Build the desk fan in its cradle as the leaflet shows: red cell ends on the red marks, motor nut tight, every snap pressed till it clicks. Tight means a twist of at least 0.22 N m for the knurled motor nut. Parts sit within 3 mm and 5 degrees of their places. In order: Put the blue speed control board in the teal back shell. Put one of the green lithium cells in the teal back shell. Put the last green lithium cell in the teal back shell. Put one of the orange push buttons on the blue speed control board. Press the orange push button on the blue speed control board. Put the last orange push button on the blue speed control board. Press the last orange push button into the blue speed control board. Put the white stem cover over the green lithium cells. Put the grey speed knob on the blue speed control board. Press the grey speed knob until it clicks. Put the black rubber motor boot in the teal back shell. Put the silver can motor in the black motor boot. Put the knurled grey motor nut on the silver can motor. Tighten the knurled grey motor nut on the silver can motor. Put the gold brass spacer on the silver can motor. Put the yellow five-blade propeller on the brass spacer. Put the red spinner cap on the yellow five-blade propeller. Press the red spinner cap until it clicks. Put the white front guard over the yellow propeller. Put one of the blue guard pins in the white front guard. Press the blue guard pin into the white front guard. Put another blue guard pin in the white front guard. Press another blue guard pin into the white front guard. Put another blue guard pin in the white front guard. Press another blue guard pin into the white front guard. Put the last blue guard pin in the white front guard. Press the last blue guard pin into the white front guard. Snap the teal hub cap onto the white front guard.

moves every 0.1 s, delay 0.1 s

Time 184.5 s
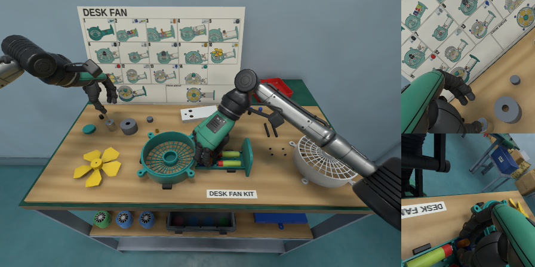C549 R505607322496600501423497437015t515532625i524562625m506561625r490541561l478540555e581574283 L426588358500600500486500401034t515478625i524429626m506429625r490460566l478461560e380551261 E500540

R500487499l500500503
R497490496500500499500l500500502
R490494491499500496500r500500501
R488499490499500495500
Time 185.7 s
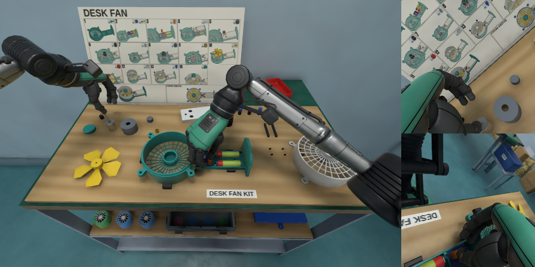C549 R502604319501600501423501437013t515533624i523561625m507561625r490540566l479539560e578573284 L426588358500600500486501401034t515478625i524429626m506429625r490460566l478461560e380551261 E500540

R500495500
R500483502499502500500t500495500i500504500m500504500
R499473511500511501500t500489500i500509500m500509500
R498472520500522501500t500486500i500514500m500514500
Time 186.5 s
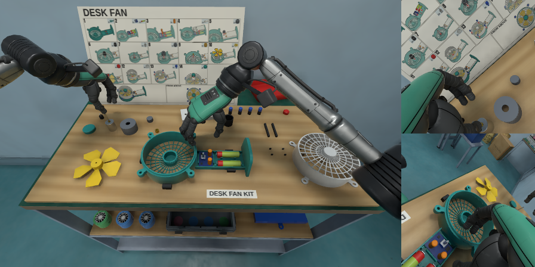C549 R500593333501600500401501484063t515508624i524586625m507586625r490540566l479539560e580570286 L426588358500600500486500401034t515478625i524429626m506429625r490460566l478461560e380551261 E500540

R496503535501539500500
R496504535501539500500e501499500
R496506535501538500500
R497507535501538500500
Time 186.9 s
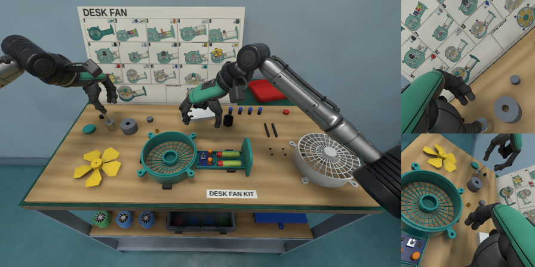C549 R499594347501600499407501536072t515504624i523590625m507590625r490540566l479539560e579570286 L426588358500600500486500401034t515478625i524429626m506429625r490460566l478461560e380551261 E500540

R496508535501538500500
R496507535501538500500
R496508535501538500500
R496509535502538499500
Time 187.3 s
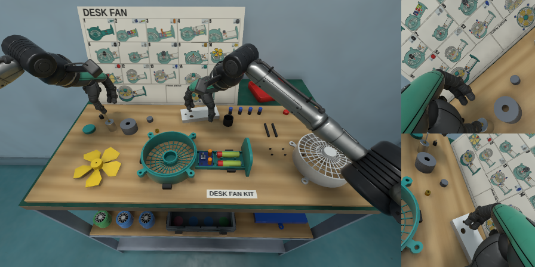C549 R497598363500600499443501582072t515503624i523590625m507590625r490540566l479539560e573570288 L426588358500600500486500401034t515478625i524429626m506429625r490460566l478461560e380551261 E500540

R496510532501536499500
R496510529501532499500
R498512520501523499500
R499512511501513499500
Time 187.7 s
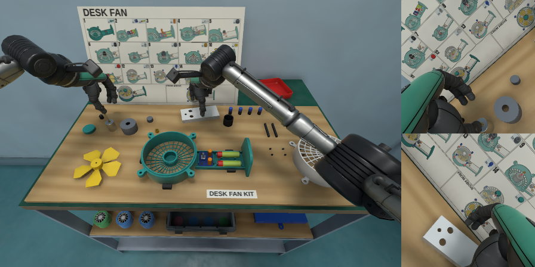C549 R496601373500600499477501597072t515503624i523590625m507590625r490540566l479539560e562569291 L426588358500600500486500401034t515478625i524429626m506429625r490460566l478461560e380551261 E500540

R500508504501506499500
hold
R500500500
hold
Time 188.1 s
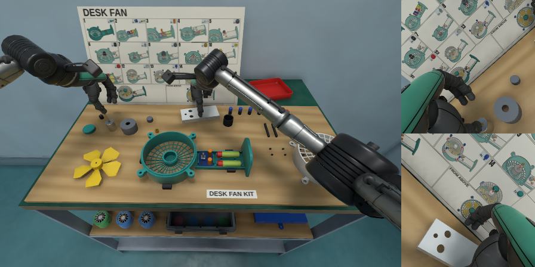C549 R496604374501600500482500598072t515503624i523590625m507590625r490540566l479539560e560569291 L426588358500600500486500401034t515478625i524429626m506429625r490460566l478461560e380551261 E500540

hold
R500506500
R500512500
R500518500
R500518500t500504500i500497500m500497500
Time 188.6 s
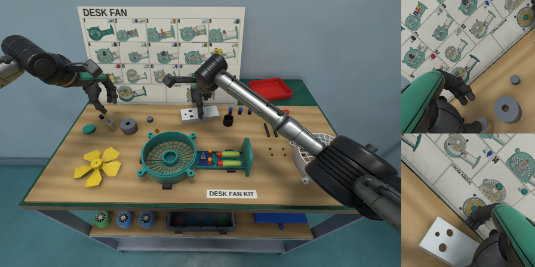C549 R496608374501600500482500598072t515503624i523590625m507590625r490540566l479539560e560571291 L426588358500600500486500401034t515478625i524429626m506429625r490460566l478461560e380551261 E500540

R500515499t500506500i500495500m500495500
R500509499t500506500i500495500m500495500
R500503500t500505500i500495500m500495500
Rt500505500i500495500m500495500
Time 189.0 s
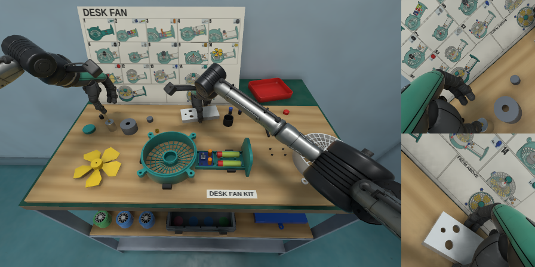C549 R496612374501600500482500598060t515510624i523585625m507585625r490540566l479539560e560572290 L426588358500600500486500401034t515478625i524429626m506429625r490460566l478461560e380551261 E500540

Rt500505500i500495500m500495500
Rt500499500i500495500m500495500
Rt500507500i500497500m500497500
Rt501525496i499490499m499490498r500501498l500500498
Rt503541490i499483498m499484496r500500497
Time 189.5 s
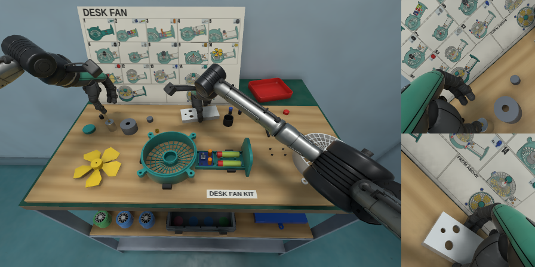C549 R496612374501600500482500598054t515512624i523581625m507581625r490540566l479539559e560572290 L426588358500600500486500401034t515478625i524429626m506429625r490460566l478461560e380551261 E500540

R500495500t504543487i498480496m499481494r500500497l501500497
R500487500t504543486i498477495m499478493r500500497l501501497
R502476494i498476495r500500497e508493503
R505466483500502500500t504543486r500500497l500500498e515494502
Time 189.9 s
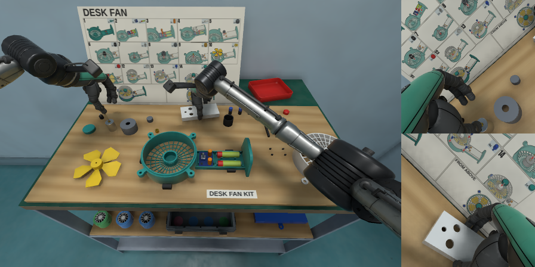C549 R496607374501600500482500598052t515514624i523581625m506581625r490540562l479540556e561571290 L426588358500600500486500401034t515478625i524429626m506429625r490460566l478461560e380551261 E500540

R509465470500503500500r500500497l500500498e522499497
R512472457500505500500e526506491
R514481448499506500500m500478494r500501497l500501498e527510487
R515486445499506500500e526511485
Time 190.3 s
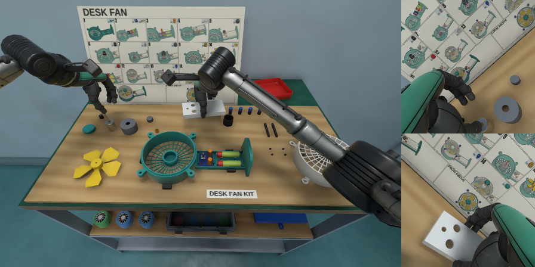C549 R500596358501600501488499599052t515514624i523580625m506580625r490540559l479540553e571573287 L426588358500600500486500401034t515478625i524429626m506429625r490460566l478461560e380551261 E500540

R515490444499506500500e524511484
R516493443499507500500r500501499l500501499e522510484
R515498445498507499500
R514503449498506499500
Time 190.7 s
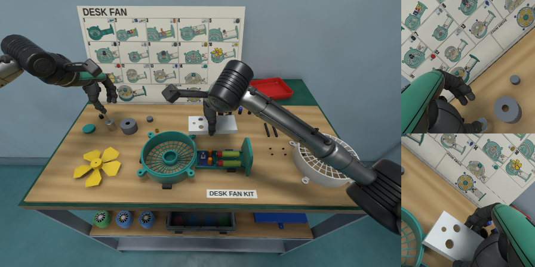C549 R506592336500600501497499600052t515514624i523580625m506580625r490541557l478541552e580577281 L426588358500600500486500401034t515478625i524429626m506429625r490460566l478461560e379551261 E500540

R510509461r500501499l500501499
R506514476499502500500
R503513490
R501508497
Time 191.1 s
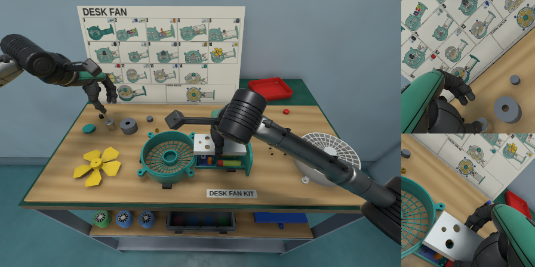C549 R509597325500600501501499600052t515514624i523580625m506580625r490542556l478542551e585580275 L426588358500600500486500401034t515478625i524429626m506429625r490460566l478461560e379551261 E500540

hold
hold
hold
R502502499499500500500
R503505499
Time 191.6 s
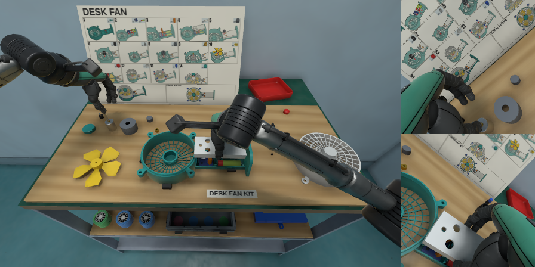C549 R510598325500600500501500600052t515514624i523580625m506580625r490542556l478542551e585580275 L426588358500600500486500401034t515478625i524429626m506429625r490460566l478461560e380551261 E500540

R504507499499500499500
R504508499
R503508499
R502508500
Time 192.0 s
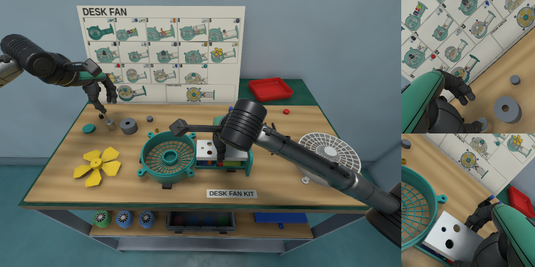C549 R511601324501600499501501600052t515514624i523580625m506580625r490542556l478542551e586581273 L426588358500600500486500401034t515478625i524429626m506429625r490460566l478461560e380551261 E500540

R501509500
R501512500
R500514499
R500513500
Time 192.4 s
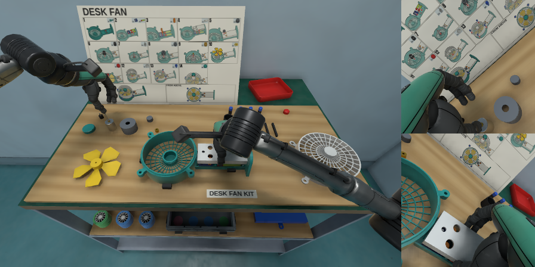C549 R511606324501600499501501600052t515514624i523580625m506580625r490542556l478542551e587582271 L426588358500600500486500401034t515478625i524429626m506429625r490460566l478461560e380551261 E500540

R500509500
R500505500
R500504500
R501506500
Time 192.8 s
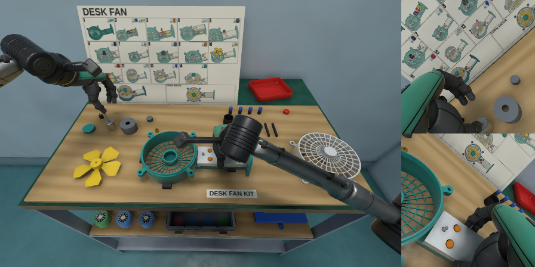C549 R511608325501600499501501600052t515514624i523580625m506580625r490542556l478542551e587583270 L426588358500600500486501401034t515478625i524429626m506429625r490460566l478461560e379551261 E500540

R501509500
R502511500499500500500
R502513501
R502514501
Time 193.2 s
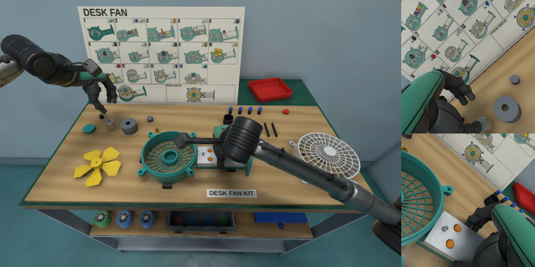C549 R511609325500600500501500600051t515513624i523580625m506580625r490542556l478542551e588583270 L426588358500600501486501401034t515478625i524429626m506429625r490460566l478461560e380551261 E500540

hold
R502513500
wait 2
R502506500e503497500
R502501500t503534492i499484498m500484497
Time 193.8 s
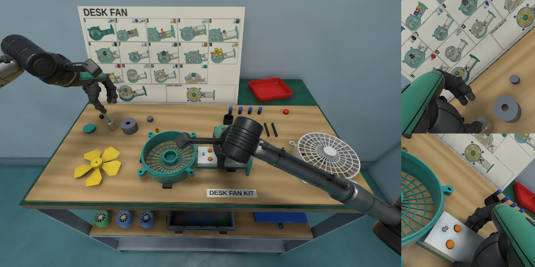C549 R512609325500600500501500600051t515513624i523579625m506579625r490542556l478542551e588583270 L426588358500600501486501401034t515478625i524429626m506429625r490460566l478461560e380551261 E500540

R502500500t501512499i500494500m500494499
Rt500499500i499500500m499500500
Rt499499500i500501500m500501500
Rt499499500i500502500m500501500
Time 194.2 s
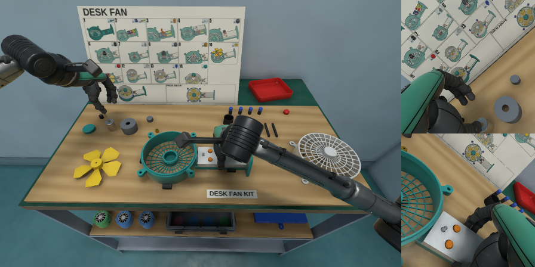C549 R512609325501600499501501600056t516510624i523581625m506581625r490542556l478542551e588582270 L426588358500600500486500401034t515478625i524429626m506429625r490460566l478461560e380551261 E500540

Rt499499500i500502500m500502500
Rt500495500i500505500m500505500r500499501l500499501
Rt500493500i500507500m500509500r500497503l500500503
Rt500496500i500505500m500506500r500499506l500499504
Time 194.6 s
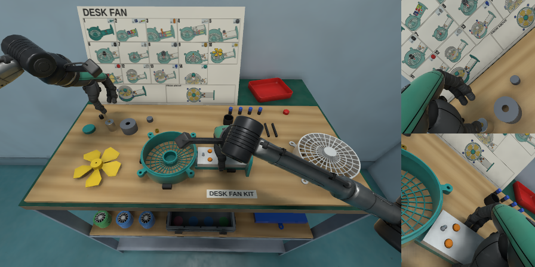C549 R512609325501600499501501600066t515506624i523586625m506586625r490541557l478541552e588582270 L426588358500600500486500401034t515478625i524429626m506429625r490460566l478461560e380551261 E500540

Rt500499500i500501500m500501500r500499505l501498506
R500498500t500501500 L501500500
R500491500500499500500t500501500r500500502l500500502 L506502502500499500500
R501482501t500503500i500497500m500497500r500500504l500499502 L512505504500498500500
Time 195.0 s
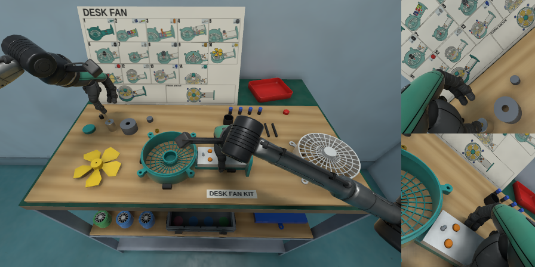C549 R512608325501600499500501600068t515505624i523588625m506588625r490540563l478540558e588582270 L427588359500600500486500401034t515478625i524429626m506429625r490460566l478461560e380552261 E500540

R508470506500496500500t500508500i500492500m500492500 L522510508500497500500
R516462512500493500500t500511500i500495500m500495500l501499502 L530514511500496500500
R528464521500488500500t500504500i500495500m500495500 L538517514500494500500
R537472528500485500500t500503500i500496500m500495500 L540518515500493500500
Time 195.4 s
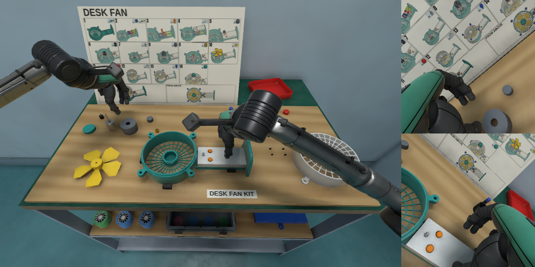C549 R518595329501600499491501600052t515514624i523581625m506581625r490540566l479539560e593577273 L438594363501600500492500400034t515478625i524429626m506429625r490460566l478461560e387556269 E500540

R543481533500482500500t500503500i500498500m500498500 L538518514500494500500
R545487534500481501500t501517497i500492499m500493498r500501498l500501498 L531517512500495501500e522509519
R545492534501481501500t500501500i500499500m500499500r499500500l500501500 L519515507
R545495534501481501500t500497500 L510512503501499500500
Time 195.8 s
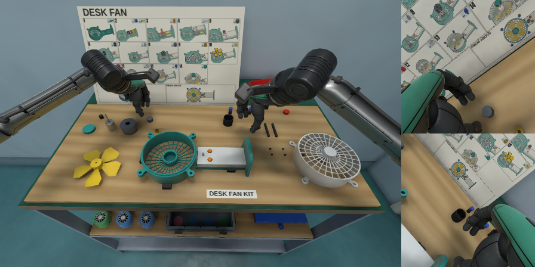C549 R535589343501600499466501594037t516524623i523575625m506575624r490540565l479540559e604568268 L450601368500600499499499400034t515478625i524429626m506429625r490460566l478461560e395560277 E500540

R542497533501482500500r500500501l500500501 L503507500
R538499530501483500500 L500503500
R529502522500487500500
R519504514500492500500 L500500500
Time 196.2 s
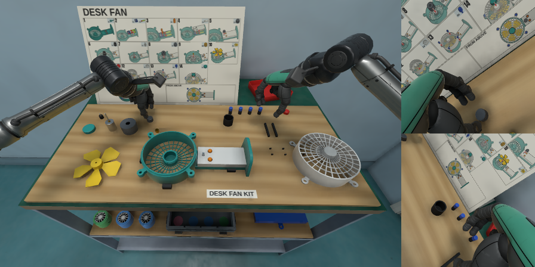C549 R551588355501600499445501584046t515516624i523577625m506577625r490540566l479540560e606565268 L451603368500600500499500400034t515478625i524429626m506429625r490460566l478461560e396561277 E500540

R508504506
R503502502501499500500
hold
hold
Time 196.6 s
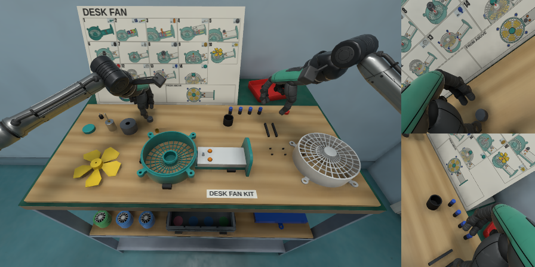C549 R553589357501600500442501582046t515516624i523577625m506577625r490540566l479540560e606565268 L451603368500600500499500400034t515478625i524429626m506429625r490460566l478461560e396561277 E500540

hold
L500506500
L500512500
L500518499
L500518499t500495500i500504500m500503500
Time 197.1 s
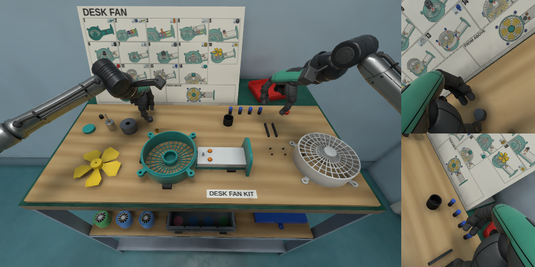C549 R553589357501600500442501582046t515516624i523577625m506577625r490540566l479540560e606565268 L451606368500600500499500400034t515478625i524429626m506429625r490460566l478461560e396563277 E500540

L500515499t500493500i500506500m500505500
L500508500t500493500i500506500m500505500
L500503500t500494500i500506500m500505500
Lt500495500i500506500m500505500
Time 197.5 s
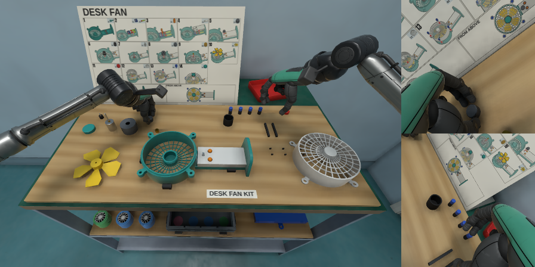C549 R553589357501600500442501582046t515516624i523577625m506577625r490540566l479540560e606565267 L451611368500600500499500400021t515471625i524435626m506434625r490460566l478461560e397564276 E500540

Lt500495500i500506500m500505500
Lt500500499i500501499m500505500
Lt500495498i499504498m500501499
Lt501488496i499506498m500503498r500500498l501500498
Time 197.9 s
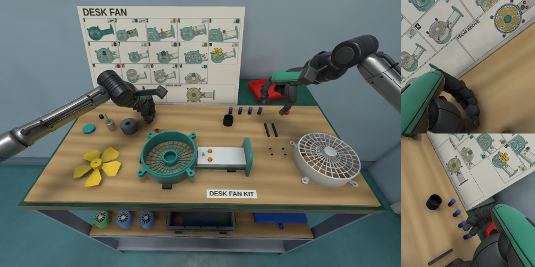C549 R553589357501600500442501582046t515516624i523577625m506577625r490540566l479540560e606565268 L451611368500600500499500400016t515470625i524439626m506439626r490460566l478461560e397564276 E500540

Lt502482495i498508498m500505497r500500497
L501495499l501500497
L501487499i498509497m500507497r500500497
L507477494r500500497l501500497
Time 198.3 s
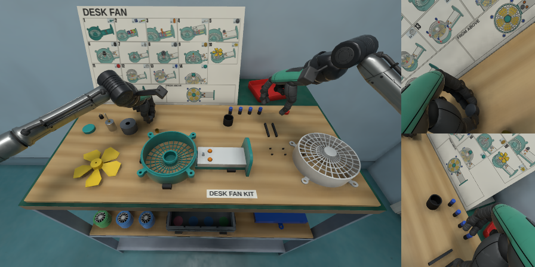C549 R553589357501600500442501582046t515516624i523577625m506577625r490540566l479540560e606565267 L451610368500600500499500400014t515467624i524438626m506438625r490460563l479461557e397564276 E500540

L518470484i498510497
L529469475m499507497r500500497l500500498
L536473468t502483495i498511497l500500498e505495507
L540480464r500499497l500499498e508498508
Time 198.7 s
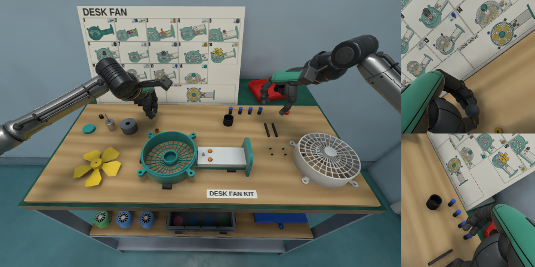C549 R553589357501600500442501582046t515516624i523577625m506577625r490540566l479540560e606565268 L459599361501600501499501400014t515467624i524439626m506438625r490460560l479461554e397562278 E500540

L543486462l500499498e513501510
L544490462
L544492461
L543494461t503483494r500499499l500499499
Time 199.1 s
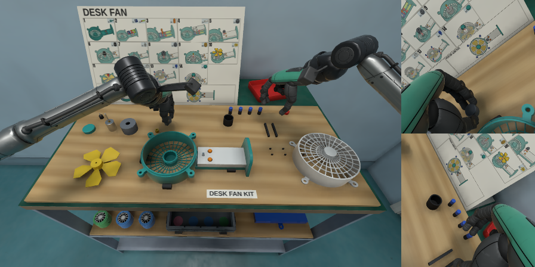C549 R553589357501600500442501582046t515516624i523577625m506577625r490540566l479540560e606565268 L476593346500600501500501400013t514467624i524439626m506438625r490459557l479460552e403564282 E500540

L544497461
L542502463
L538510466i498511496r499498499l500499500e529509510
L528515475
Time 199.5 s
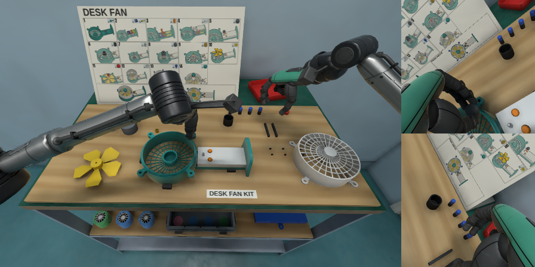C549 R553589357501600500442501582046t515516624i523577625m506577625r490540566l479540560e606565268 L494593331500600500500500400013t515467624i524439626m506438625r490459556l478459551e414568286 E500540

L516517486
R499499500 L506514494
L501507499
hold
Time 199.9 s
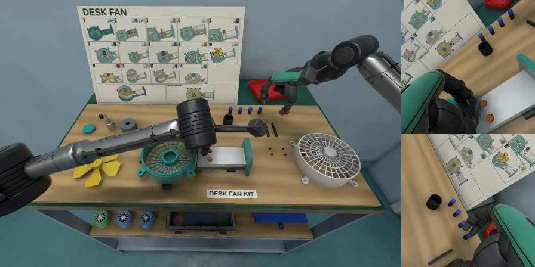C549 R553589357501600500442501582046t515516624i523577625m506577625r490540566l479540560e606565268 L500599325500600500500500400013t515467624i524439626m506438625r490457556l478458551e417570286 E500540

hold
hold
L499502499500499503500
L498504499501499506500
L498506499
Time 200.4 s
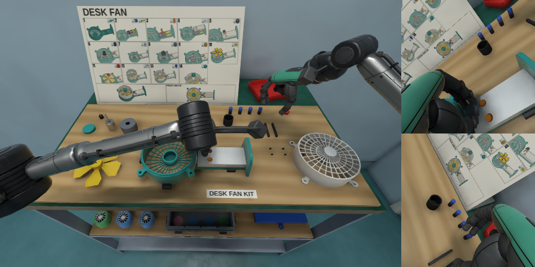C549 R553589357501600500442501582046t515516624i523577625m506577625r490540566l479540560e606565268 L500600325498600500500500400013t515467624i524439626m506438625r490457556l478458551e418570287 E500540

L499506500
L499507499
L500506499
L500504500
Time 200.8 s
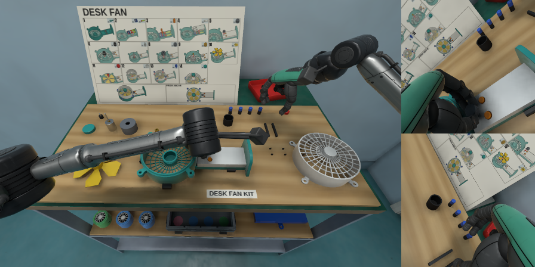C549 R553589357501600500442501582046t515516624i523578625m506577625r490540566l479540560e606565268 L499602325495600501500501400013t515467624i524439626m506438625r490457556l478458551e418571286 E500540

hold
hold
Lt501492498i499506498m500503499
Lt500499500i500500501m500501500
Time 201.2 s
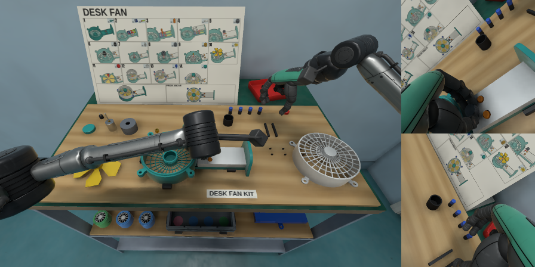C549 R553589357501600500442501582046t515516624i523577625m506577625r490540566l479540560e606565268 L499603325495600501500501400013t515467624i524439626m506438625r490457556l478458551e418571286 E500540

Lt500501500i500499500m500499500
Lt500501500i500498500m500498500
Lt500502499i500498499m500498499
Lt500502500i500497500m500497500
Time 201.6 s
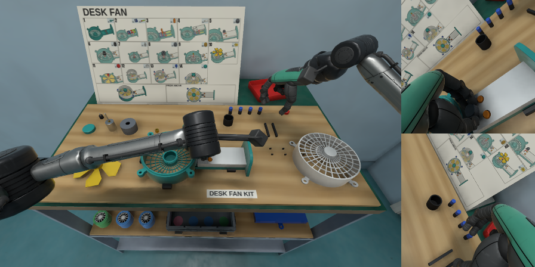C549 R553589357501600500442501582046t515516624i523577625m506577625r490540566l479540560e606565268 L499603325495600501500501400018t514469625i524437626m506436625r490457556l478458551e418571286 E500540

Lt501504500i500495500m500495500r500501504l501502502
Lm500497501l500501502
Li500498499r500502507l501502505
Lt500501500r500500504l500500504
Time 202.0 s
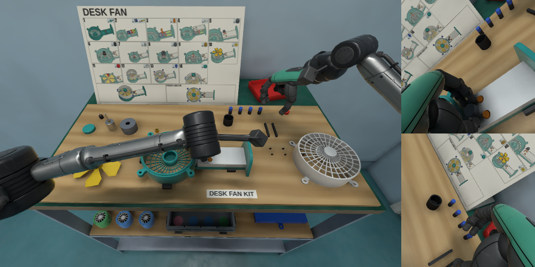C549 R553589357501600500442501582046t515516624i523577625m506577625r490540566l479540560e606565268 L499603325495600501500501400026t515473624i524432626m506432625r490458559l478459553e418571286 E500540

L500497500r500499503l500501502
L500493500r500500502l500500502
L500490499
L500489499
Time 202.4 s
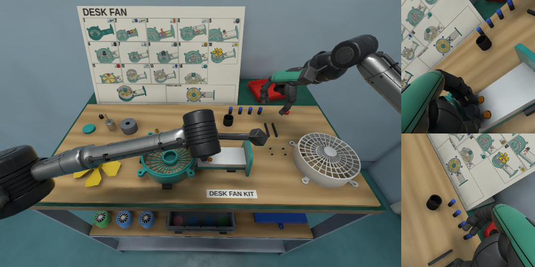C549 R553589357501600500442501582046t515516624i523577625m506577625r490540566l479540560e606565268 L499602325495600501500501400026t515473624i524433625m506432625r490458564l478460557e418570286 E500540

L500491503r500501501l501500502
L499495509500500498500
L499498514500500497500r500501501
L498500516499500496500r500500501e496496500
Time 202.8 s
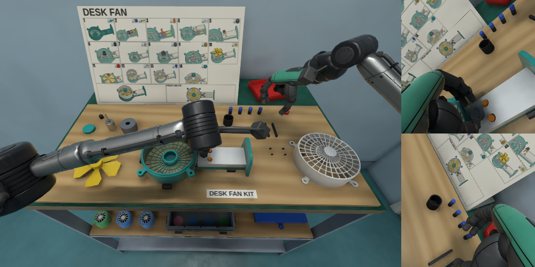C549 R553589357501600500442501582046t515516624i523577625m506577625r490540566l479540560e606565268 L499599327497600501500501400026t515474624i524433625m506432625r490460565l479460559e418570287 E500540

L499501513
L500502506
L500504501
L500507500
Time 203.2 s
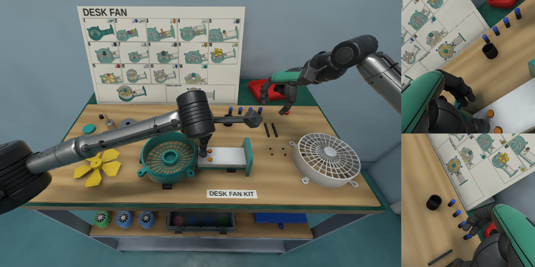C549 R553589357501600500442501582046t515516624i523577625m506577625r490540566l479540560e606565268 L499600331499600500500500400026t515474624i524433625m506432625r490460566l479460559e417569287 E500540

L499508500
L498511500500499500500
L498512500
L498511501
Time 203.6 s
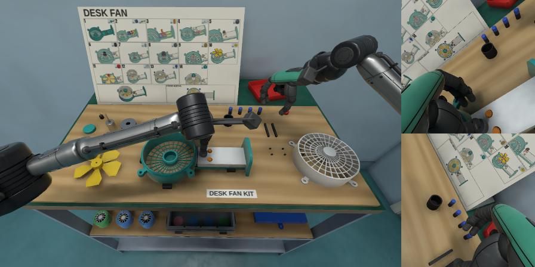C549 R553589357501600500442501582046t515516624i523577625m506577625r490540566l479540560e606565268 L499600332501600500501500400026t515473624i524433625m506432625r490460566l479460559e417570287 E500540

hold
hold
R493501503 L496498501
R485503505500501500500 L492486502500501501500t500505501i500496500m501496500
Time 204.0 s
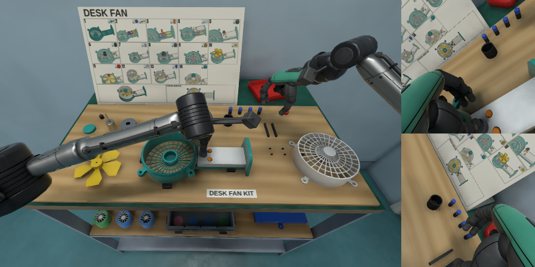C549 R553589357501600500443501582046t515516624i523577625m506577625r490540566l479540560e606565269 L499600332501600500501500400026t515473624i524433625m506432625r490460566l479460559e417569287 E500540

R472506507500503500500 L479478508501504500500t499509501i500494500m501494500
R462507508500504500500 L464478512501508500500t500506500
R454508509500505500500 L452485515501510500500m500497500e455483482
R452509510500505500500 L447490517500510500500e453482476
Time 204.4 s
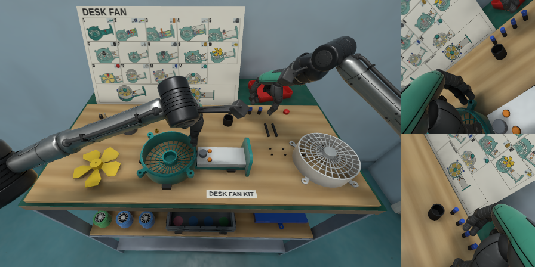C549 R541592359501600499446501584046t515516624i523578625m506577625r490540566l479540560e598568274 L488593335500600500494500400038t515480625i524427625m507427625r490460566l479460559e405564283 E500540

R455511510501504500500 L446494518500510500500e456483472
R462513509501503500500 L447496518500511500500
R475514505501503500500 L447498517500511500500
R487512502 L446498517500511500500
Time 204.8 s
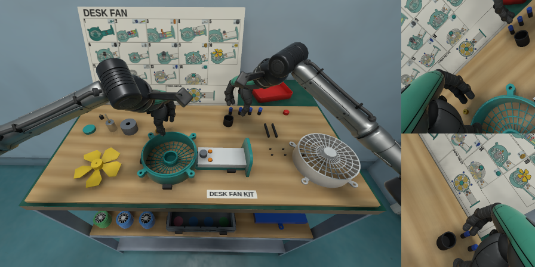C549 R524597363501600500450501587046t515516624i523578625m506577625r490540566l479540560e588571281 L467591342500600500479500402039t515480624i524427625m507426625r490460566l479460559e389558271 E500540

R495507501 L446498518500510500500
R499503500500500500500 L446499518500510500500
L447499518500511499500
R501500500 L447500518500511500500
